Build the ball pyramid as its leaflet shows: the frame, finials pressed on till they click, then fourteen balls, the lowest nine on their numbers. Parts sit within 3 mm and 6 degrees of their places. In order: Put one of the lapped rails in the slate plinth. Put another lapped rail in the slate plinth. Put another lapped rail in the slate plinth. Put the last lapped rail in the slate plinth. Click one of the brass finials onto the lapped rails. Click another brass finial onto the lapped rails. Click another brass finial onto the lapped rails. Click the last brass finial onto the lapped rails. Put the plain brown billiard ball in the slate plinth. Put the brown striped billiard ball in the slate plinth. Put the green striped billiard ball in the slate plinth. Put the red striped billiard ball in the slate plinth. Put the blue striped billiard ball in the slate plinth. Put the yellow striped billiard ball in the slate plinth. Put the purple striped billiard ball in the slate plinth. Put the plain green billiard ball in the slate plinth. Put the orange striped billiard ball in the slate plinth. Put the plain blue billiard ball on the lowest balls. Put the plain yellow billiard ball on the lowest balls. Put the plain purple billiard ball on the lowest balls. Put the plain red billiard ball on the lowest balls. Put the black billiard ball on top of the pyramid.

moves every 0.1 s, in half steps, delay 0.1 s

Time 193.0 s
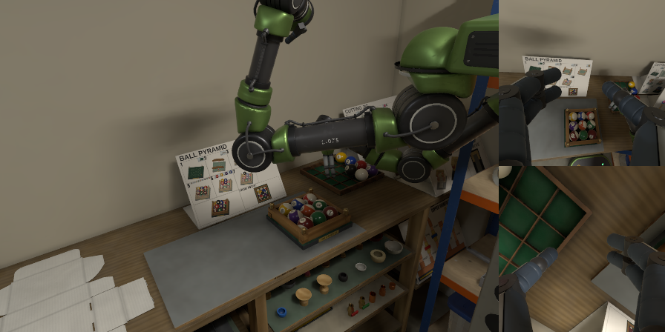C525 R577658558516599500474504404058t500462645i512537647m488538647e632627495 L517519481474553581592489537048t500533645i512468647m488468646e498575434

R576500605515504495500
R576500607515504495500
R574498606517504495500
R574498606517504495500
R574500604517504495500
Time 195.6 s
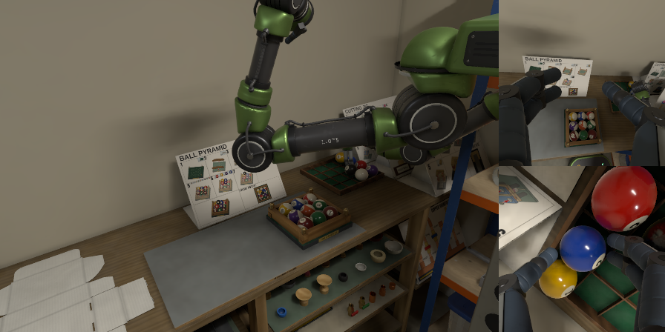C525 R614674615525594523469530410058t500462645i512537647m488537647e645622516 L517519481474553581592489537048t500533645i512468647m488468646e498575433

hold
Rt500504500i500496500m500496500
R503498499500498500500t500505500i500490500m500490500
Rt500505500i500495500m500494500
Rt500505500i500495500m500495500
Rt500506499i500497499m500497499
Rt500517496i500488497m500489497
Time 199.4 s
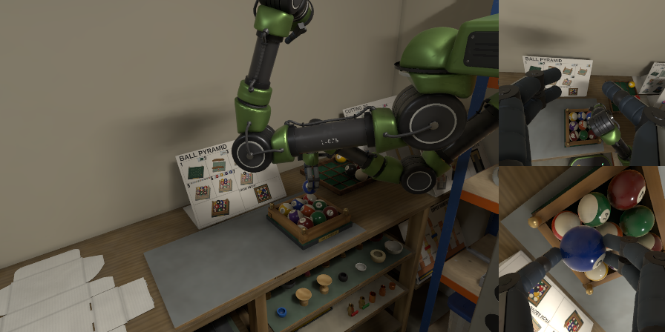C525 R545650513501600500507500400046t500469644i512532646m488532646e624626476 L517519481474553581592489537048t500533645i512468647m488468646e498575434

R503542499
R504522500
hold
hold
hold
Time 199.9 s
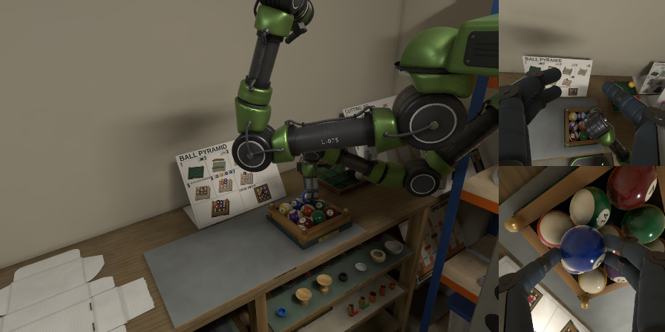C525 R544658512500600500508500400046t500469644i512532646m488532646e626628475 L517519481474553581592489537048t500533645i512468647m488468646e498575434

hold
R503498499500498500500t500519495i500482496m500482496
Rt500507499i500494499m500494499
Rt500499500i500501500m500501500
R503498499t500498500i500502500m500502500
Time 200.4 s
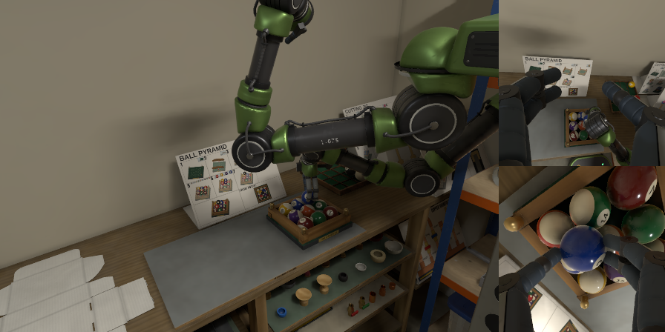C525 R544658512500600500509500400047t500468645i512532647m488532647e626628475 L517519481474553581592489537048t500533645i512468647m488468646e498575434

Rt500497500i500503500m500503500
R503494499t500497500i500503500m500503500
R502472501
R506448507i500502500
R521438535503502499500t500499500
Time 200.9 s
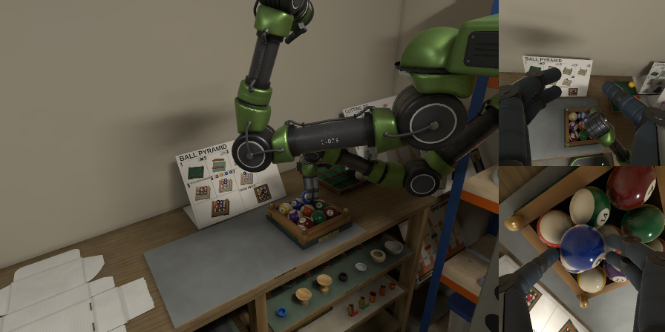C525 R544657512500600500509500400054t500464645i512535647m488536647e626628475 L517519481474553581592489537048t500533645i512468647m488468646e498575434

R542446567505502498500t500499501
R556468595508504496500
R563486606508504496500t500499501
R565496613510504495500t500499500
R563498613510504495500
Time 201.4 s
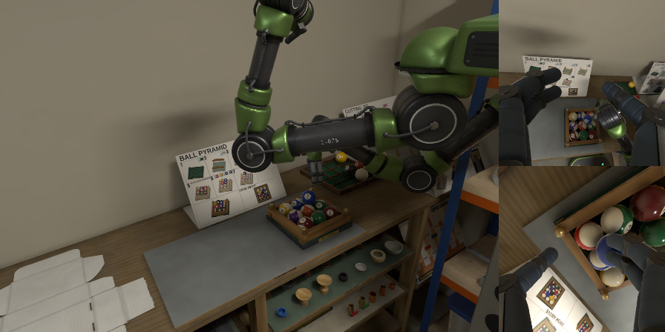C525 R552648527502600504507503400056t500463646i512536647m488536647e627628481 L517519481474553581592489537048t500533645i512468647m488468646e498575434

R563498611510506495500
R563498611510506497500
R565498612510506497500
R565500613510504495500
R565500613510504495500
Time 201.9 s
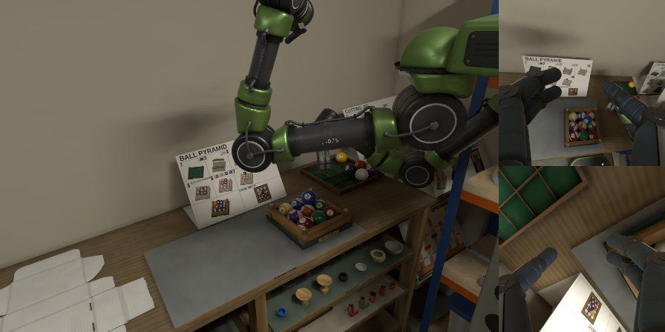C525 R565647552505599510503510401057t500462645i512536647m488536647e632629490 L517519481474553581592489537048t500533645i512468647m488468646e498575434

R565500612510504495500
R563498611510506495500
R563498611510506495500
R563498611510506497500
R565500612510506497500
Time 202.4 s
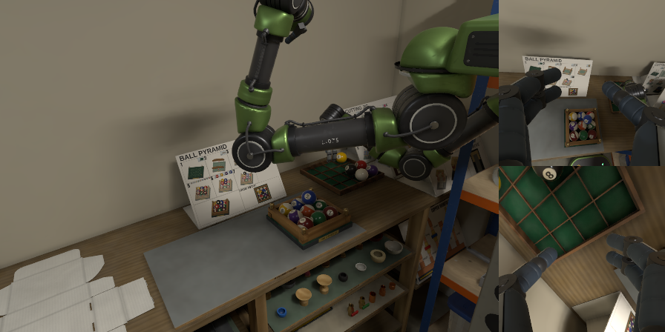C525 R578648575509598516500516401057t500462645i512536647m488536647e637627500 L517519481474553581592489537048t500533645i512468647m488468646e498575433

R565500612510506495500
R565498613510504495500
R565498613510504495500
R565498613510506495500
R563500611510506495500
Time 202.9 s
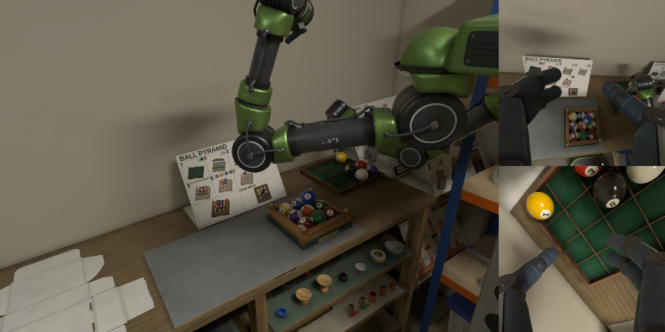C525 R593648604514596523497523403057t500462645i512536647m488536647e640622511 L517519481474553581592489537048t500533645i512468647m488468646e498575433

R562506608510506497500
R556528595508504496500
R546556577507504498500
R530576545
R514582520
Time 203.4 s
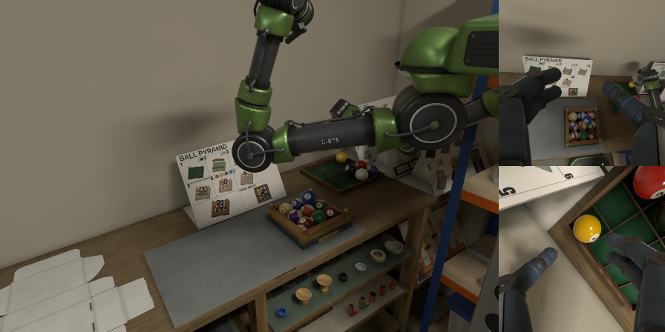C525 R604651625518595527494529404057t500462645i512536647m488536647e642614523 L517519481474553581592489537048t500533645i512468647m488468646e498575433

R506574502
R501562496
R501540496
hold
hold
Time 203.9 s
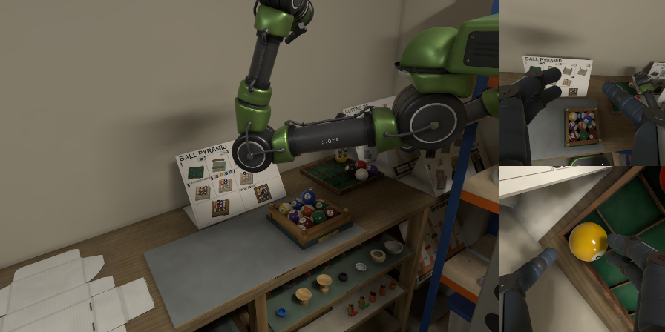C525 R606668629518594528493530405057t500462645i512536647m488536647e643613524 L517519481474553581592489537048t500533645i512468647m488468646e498575433

hold
hold
R505510498
R504522500
R504530500501500498500
R503528499
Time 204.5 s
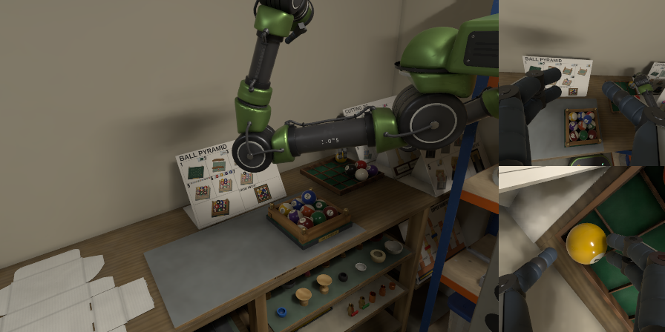C525 R606671629518594529493530405057t500462645i512536647m488536647e643612524 L517519481474553581592489537048t500533645i512468647m488468646e498575433

hold
R503508497
hold
hold
hold
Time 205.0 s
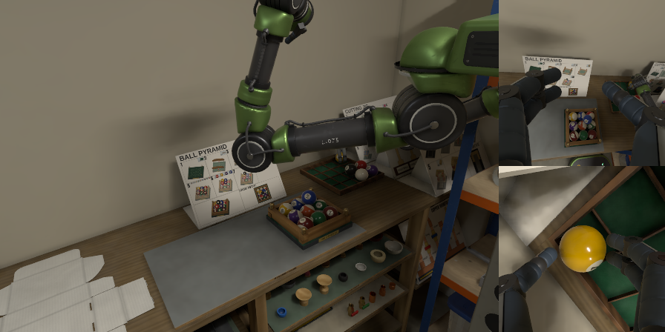C525 R606675629519594529493531405057t500462645i512536647m488536647e642611525 L517519481474553581592489537048t500533645i512468647m488468646e498575433

Rt500508500i500495500m500495500
R503496499499498502500t500510500
Rt500505500i500495500m500495500
Rt500504499
R505498498t500514496i500488497m500488497
Rt500524492i500481495m500481495
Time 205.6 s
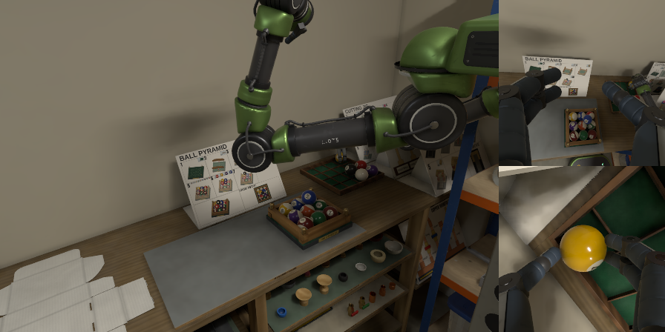C525 R606674630518594529494530405050t500466646i512534647m488534647e642611525 L517519481474553581592489537048t500533645i512468647m488468646e498575433

Rt500527491i500478494m500478494
R503494497i500477494m500477494
R503470497
R503442497
R503406499
